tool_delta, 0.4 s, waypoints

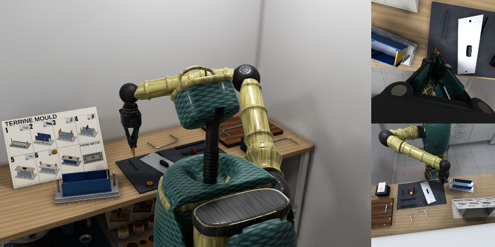R -223 885 1664, 0 100 0, 94 0 33, 3. Base. Camera 1073, 1 43 90, 100 -1 0

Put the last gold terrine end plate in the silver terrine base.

R482357499501500506497 B500500500
